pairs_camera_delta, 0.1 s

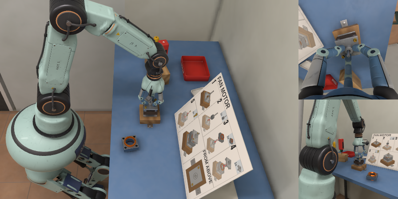R 8 8 1206, -7 66 74, -75 -53 40, 19, tips 0 -18 147, 17 10 147, -13 7 147. Base. Camera 998, 7 -67 -74

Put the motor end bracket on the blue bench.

position x=+0 y=+0 z=-1 grip=-18 thumb thumb_x=+0 thumb_y=+10 thumb_z=-3 index index_x=-11 index_y=-7 index_z=-5 middle middle_x=+6 middle_y=-4 middle_z=-5 | base forward=+0 left=+0 turn_left=+0.0
